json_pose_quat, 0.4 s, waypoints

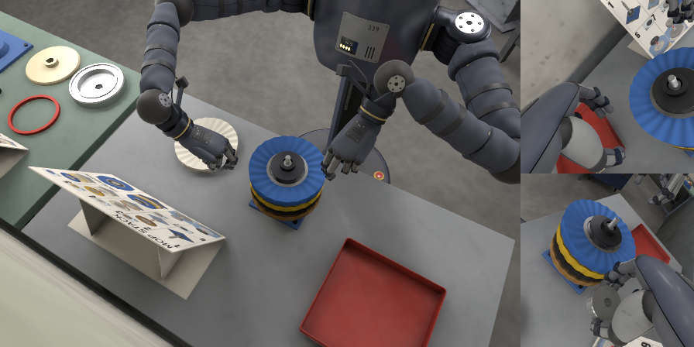R 563 -186 201, 0 0 -100, -26 97 1, 43, tips 14 17 124, 24 74 125, 6 75 125, -10 43 56, -22 41 51. L 467 94 262, 0 0 -100, -97 25 1, 50, tips 15 -15 124, 24 -79 125, 7 -80 125, -10 -40 66, -21 -39 59. Base. Camera 948 176 994, -44 -27 -86, -48 88 -3
{"right": {"position": [0.563, -0.186, 0.201], "rotation": [0.001, 0.132, -0.991, -0.002], "gripper": 0.043, "thumb": [0.014, 0.017, 0.124], "index": [0.024, 0.074, 0.125], "middle": [0.006, 0.075, 0.125], "ring": [-0.010, 0.043, 0.056], "little": [-0.022, 0.041, 0.051]}, "left": {"position": [0.467, 0.094, 0.262], "rotation": [0.001, 0.611, -0.792, -0.003], "gripper": 0.050, "thumb": [0.015, -0.015, 0.124], "index": [0.024, -0.079, 0.125], "middle": [0.007, -0.080, 0.125], "ring": [-0.010, -0.040, 0.066], "little": [-0.021, -0.039, 0.059]}, "base": [0.000, 0.000, 0.000]}

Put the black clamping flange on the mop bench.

{"right": {"position": [0.578, -0.213, 0.153], "rotation": [-0.002, -0.096, -0.995, -0.002], "gripper": 0.028, "thumb": [0.018, 0.051, 0.114], "index": [0.022, 0.056, 0.120], "middle": [0.005, 0.058, 0.120], "ring": [-0.010, 0.044, 0.056], "little": [-0.021, 0.040, 0.052]}, "left": {"position": [0.471, 0.029, 0.258], "rotation": [0.001, 0.553, -0.833, -0.002], "ring": [-0.010, -0.041, 0.066]}}
